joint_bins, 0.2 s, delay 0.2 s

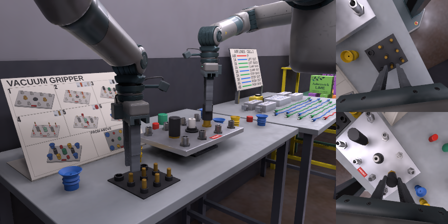R joints 90 25 -106 121 -99 76 -126, 468 -65 138, 0 -1 -100, 68 -73 0, 37. L joints 89 70 -123 131 66 -65 -46, 394 372 64, 0 0 -100, -93 37 0, 30. Torso joints 821. Base. Camera -118 797 340, 66 -72 -21, -74 -68 0

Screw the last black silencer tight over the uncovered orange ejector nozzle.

126 128 128 127 127 128 135 55 128 128 128 128 128 128 128 60 128 128 128 128
